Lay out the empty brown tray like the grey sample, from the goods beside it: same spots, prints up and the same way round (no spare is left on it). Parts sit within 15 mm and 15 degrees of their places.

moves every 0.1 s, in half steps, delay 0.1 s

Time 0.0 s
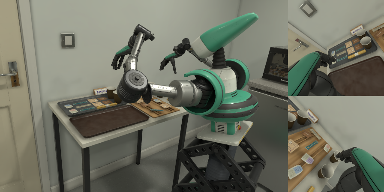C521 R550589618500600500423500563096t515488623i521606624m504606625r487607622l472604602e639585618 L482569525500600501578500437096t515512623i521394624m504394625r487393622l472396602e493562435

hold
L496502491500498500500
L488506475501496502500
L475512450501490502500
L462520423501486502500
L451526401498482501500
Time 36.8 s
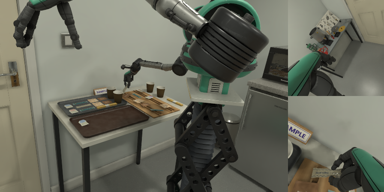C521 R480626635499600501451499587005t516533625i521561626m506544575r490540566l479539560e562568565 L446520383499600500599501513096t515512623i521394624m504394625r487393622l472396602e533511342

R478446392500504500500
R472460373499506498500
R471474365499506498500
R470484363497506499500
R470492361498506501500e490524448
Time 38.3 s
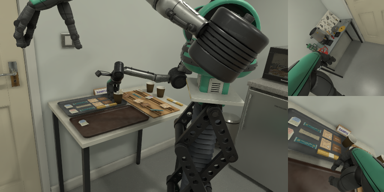C521 R459618540500600502467498594005t516533625i521561626m506544575r490540566l479539560e551579536 L446520383499600500599501513096t515512623i521394624m504394625r487393622l472396602e533511342

R475566391498506501500e461494431
R484578422
R490576454
R497562482
R498542496
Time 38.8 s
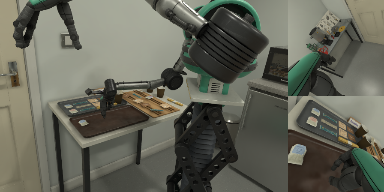C521 R454635517500600502471498596005t516533625i521561626m506544575r490540566l479539560e542577522 L446520382499600500599501513096t515512623i521394624m504394625r487393622l472396602e533511342

R501522502
hold
hold
R500498500500502500500
hold
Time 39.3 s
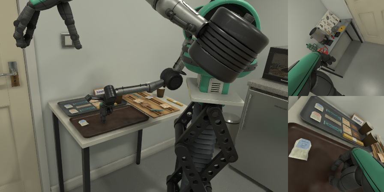C521 R454640517500600501471499596005t516533625i521561626m506544575r490540566l479539560e541577521 L446520382499600500599501513096t515512623i521394624m504394625r487393622l472396602e533511342

hold
R501482502500498500500
R502462504500496500500
R507434517500488500500
R511418537500476500500e530508559
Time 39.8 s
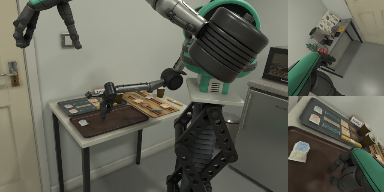C521 R454637517499600501470499595005t516533625i521561626m506544575r490540566l479539560e542577522 L446520383499600500599501513096t515512623i521394624m504394625r487393622l472396602e533511342

R520416570500464500500e544504597
R526428597500454500500e557496619
R531444615499448498500e571486627
R533458618499444498500
R533470618500442500500
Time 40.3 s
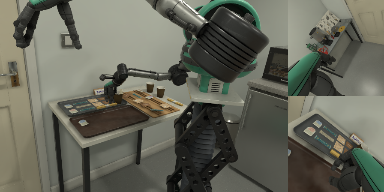C521 R460617538500600501438499578005t516533625i521561626m506544575r490540566l479539560e554577545 L446520383499600500599501513096t515512623i521394624m504394625r487393622l472396602e533511342

R533478618500440500500
R534482620500442500500
R534486622498442501500
R534492626498444501500e559394597
R534494626498448501500
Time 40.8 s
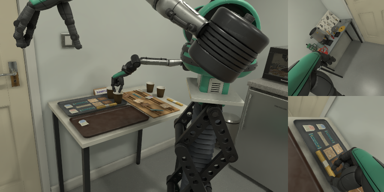C521 R468612568499600500407499537005t516533625i521561626m506544575r490540566l479539560e573562573 L446520383499600500599501513096t515512623i521394624m504394625r487393622l472396602e533511342

R532496621500456500500
R528496607500466500500
R520496582501476502500
R514498557498486501500
R507500527498494501500
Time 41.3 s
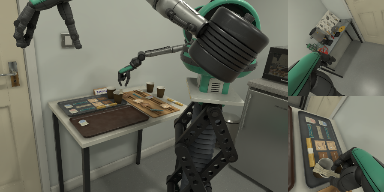C521 R474611594499600501400499506005t516533625i521561626m506544575r490540566l479539560e579538588 L446520383499600500599501513096t515512623i521394624m504394625r487393622l472396602e533511342

R502500510
hold
hold
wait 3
R502500499
hold
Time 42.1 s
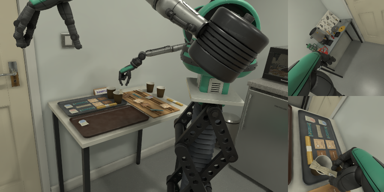C521 R475611596499600500400499505005t516533625i521561626m506544575r490540566l479539560e579537589 L446520383499600500599501513096t515512623i521394624m504394625r487393622l472396602e533511342

R502500499
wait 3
Ri499503500
hold
hold
Ri500503500
hold
Ri500503500
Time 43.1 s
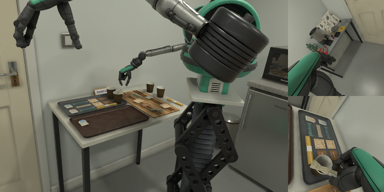C521 R475611596499600500400499505007t516533625i520565626m506544575r490540566l479539560e580537589 L446520383499600500599501513096t515512623i521394624m504394625r487393622l472396602e533511342

Ri500503500
hold
Ri500503500
Ri500503500
Ri500503500
Ri500504500
Ri500504500
R497504497i500504500
R487514494i500504500
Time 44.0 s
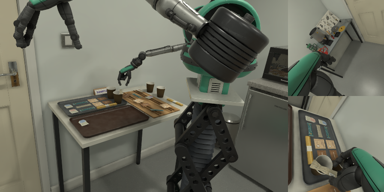C521 R475611596499600500400499505011t516533625i520573626m506544575r490540566l479539560e580537589 L446520383499600500599501513096t515512623i521394624m504394625r487393622l472396602e533511342

R484528493i501504500
R487542494502500499500i501504500
R494544496i500504500
R499534498i500503500
R500524500i500502500
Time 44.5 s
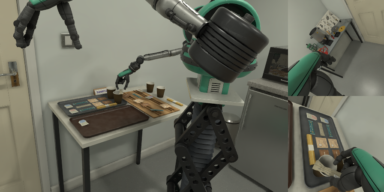C521 R473619595499600500400499505014t516533625i521579626m506544575r490540566l479539560e577544586 L446520383499600500599501513096t515512623i521394624m504394625r487393622l472396602e533511342

R500520500
R500516500
hold
hold
hold
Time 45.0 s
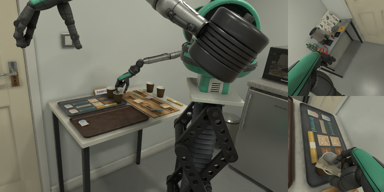C521 R473623595499600500400499505015t516533625i521581626m506544575r490540566l479539560e576547584 L446520383499600500599501513096t515512623i521394624m504394625r487393622l472396602e533511342

hold
hold
R501498502
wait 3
R500502500
R500504500
hold
hold
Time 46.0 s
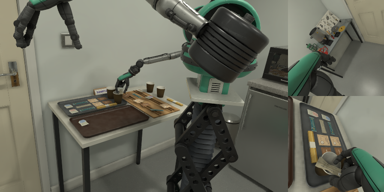C521 R473624595499600500400499505015t516533625i521581626m506544575r490540566l479539560e576547584 L446520383499600500599501513096t515512623i521394624m504394625r487393622l472396602e533511342

hold
Ri501496501
Ri501497501
hold
Ri500497501
Ri500496500
Ri500496500
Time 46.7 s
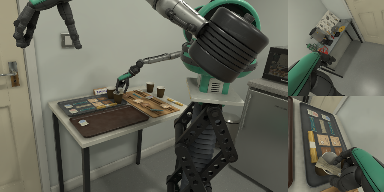C521 R473624595499600500400499505013t516533625i522577627m506544575r490540566l479539560e576547584 L446520383499600500599501513096t515512623i521394624m504394625r487393622l472396602e533511342

Ri500495500
Ri500496500
Ri500495500
Ri499495500
Ri499495499
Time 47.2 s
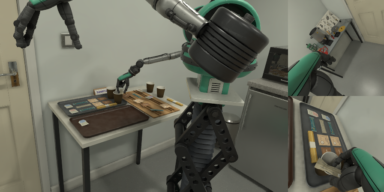C521 R473624595499600500400499505009t516533625i522570627m506544575r490540566l479539560e576547584 L446520383499600500599501513096t515512623i521394624m504394625r487393622l472396602e533511342

Ri499494499
Ri500494499
Ri500499500
Ri500497500
hold
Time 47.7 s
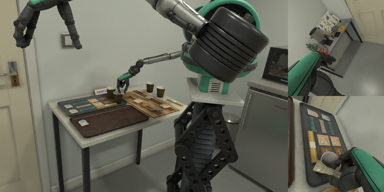C521 R473624595499600500400499505006t516533625i521564626m506544575r490540566l479539560e576547584 L446520383499600500599501513096t515512623i521394624m504394625r487393622l472396602e533511342

Ri500497499
hold
hold
hold
hold
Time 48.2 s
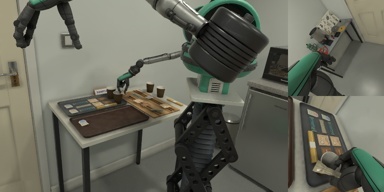C521 R473624595499600500400499505005t516533625i521561625m506544575r490540566l479539560e576547584 L446520383499600500599501513096t515512623i521394624m504394625r487393622l472396602e533511342

hold
hold
hold
R500498500
R500496500
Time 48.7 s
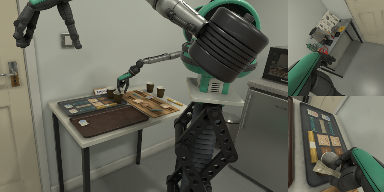C521 R473624595499600500400499505005t516533625i521561625m506544575r490540566l479539560e576547584 L446520383499600500599501513096t515512623i521394624m504394625r487393622l472396602e533511342

R500494500
R500492500
R500486500
R500480500
R500472500
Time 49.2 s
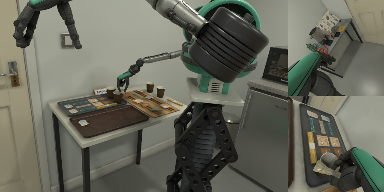C521 R473622595499600500400499505005t516533625i521561625m506544575r490540566l479539560e576546585 L446520383499600500599501513096t515512623i521394624m504394625r487393622l472396602e533511342

R503468501
R502462499
R500460500
R500474500
hold
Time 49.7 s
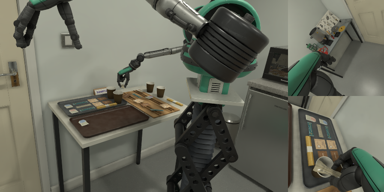C521 R473614595499600501400499505005t516533625i521561625m506544575r490540566l479539560e578541587 L446520383499600500599501513096t515512623i521394624m504394625r487393622l472396602e533511342

R500500500
hold
hold
R501486491500496500500
R498474479500490500500
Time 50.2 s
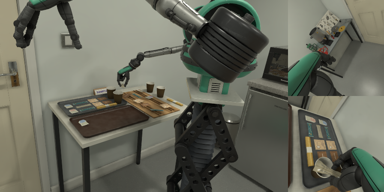C521 R473613595499600500400499505005t516533625i521561625m506544575r490540566l479539560e578540588 L446520383499600500599501513096t515512623i521394624m504394625r487393622l472396602e533511342

R496472454500478500500
R492480428498468501500
R491488413500458500500
R491496409500452500500
R490500411500448500500
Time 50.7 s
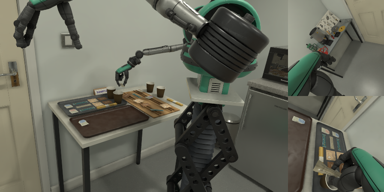C521 R471608580499600501402499480005t516533625i521561625m506544575r490540566l479539560e577539589 L446520383499600500599501513096t515512623i521394624m504394625r487393622l472396602e533511342

R491504413498448501500
R492504417498446501500
R492508417498446501500
R491510419500444500500
R491512419500444500500
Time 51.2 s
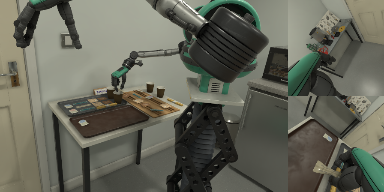C521 R469609558499600500422499438005t516533625i521561625m506544575r490540566l479539560e570547585 L446520383499600500599501513096t515512623i521394624m504394625r487393622l472396602e533511342

R492514421500444500500
R493518423498446501500
R491524424500446500500
R491530424500446500500
R491538426500446500500
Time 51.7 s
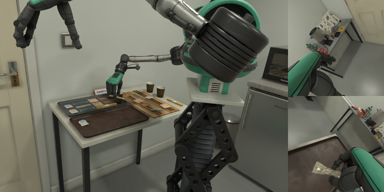C521 R467614539500600499460499408005t516533625i521561625m506544575r490540566l479539560e557556577 L446520383499600500599501513096t515512623i521394624m504394625r487393622l472396602e533511342

R493548429500448500500
R494562438500452500500
R493572447500456500500
R496576465501464502500
R498572479501472502500
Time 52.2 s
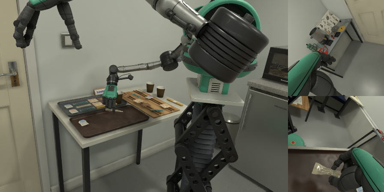C521 R465629523501600499501499400005t516533625i521561625m506544575r490540566l479539560e541562563 L446520383499600500599501513096t515512623i521394624m504394625r487393622l472396602e533511342

R500558494501484502500
R499540498
R501520502
hold
R501500502500500500500
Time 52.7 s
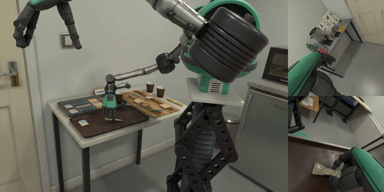C521 R465640521500600499511499401005t516533625i521561625m506544575r490540566l479539560e536564555 L446520383499600500599501513096t515512623i521394624m504394625r487393622l472396602e533511342

hold
hold
Rt500495500i500503500
hold
Rt500494500
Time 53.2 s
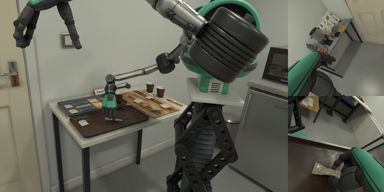C521 R465640521500600499511499401006t516532625i521561625m506544575r490540566l479539560e536564555 L446520383499600500599501513096t515512623i521394624m504394625r487393622l472396602e533511342

Rt499494500i500503500
Ri500503500
Ri500503500
Ri500504500
Ri500504500
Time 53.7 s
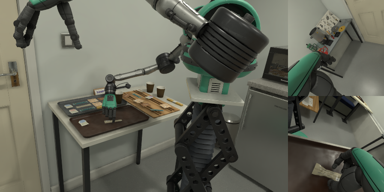C521 R465640521500600499511499401017t515524625i521567625m506544575r490540566l479539560e536564555 L446520383499600500599501513096t515512623i521394624m504394625r487393622l472396602e533511342

hold
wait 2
R500496500
R500492500
R500484500
R500476500500502500500
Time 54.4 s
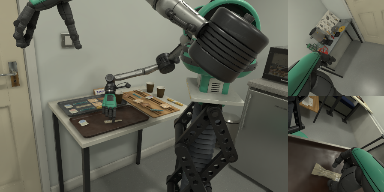C521 R465640521500600499511499401019t515523625i521570625m506544575r490540566l479539560e536564555 L446520383499600500599501513096t515512623i521394624m504394625r487393622l472396602e533511342

R500466500500516500500
R502460499500532500500
R502462499499550498500
R502468499497558499500
R502480499498542501500
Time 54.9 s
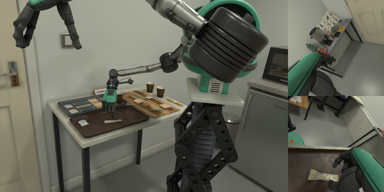C521 R465632521500600500491500400019t515523625i521570625m506544575r490540566l479539560e543564561 L446520383499600500599501513096t515512623i521394624m504394625r487393622l472396602e533511342

hold
hold
hold
hold
hold
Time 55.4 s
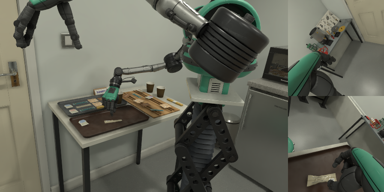C521 R465629521500600499473499404019t515523625i521570625m506544575r490540566l479539560e548565564 L446520382499600500599501513096t515512623i521394624m504394625r487393622l472396602e533511342

Rt500496500i500505501
Rt500486501i498517502
Rt500474501i496524501
Rt500471498i494528497
Rt500478497i496519497
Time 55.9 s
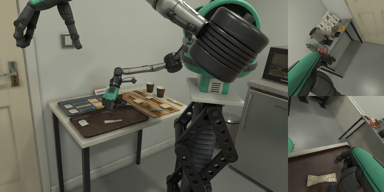C521 R465629521500600499473499404040t515510626i519586627m506544575r490540566l479539560e548565564 L446520383499600500599501513096t515512623i521394624m504394625r487393622l472396602e533511342

Ri498511497
hold
Ri500501500
hold
Ri500497501
R500500500500508500500t500505501i500488502
R501500502500520500500t500511501e515498511
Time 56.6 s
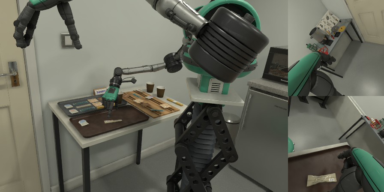C521 R465629521500600499473499404072t515488623i515605624m506544575r490540566l479539560e548565564 L446520383499600500599501513096t515512623i521394624m504394625r487393622l472396602e533511342

R505502502500540500500t500512501i500488499
R507502501499560498500t500511499i500489491
R508504499499576498500t500510494i500488486
R506502500500588500500t500512486i500489484
R508504499500594500500t501511484i501490490e567530479
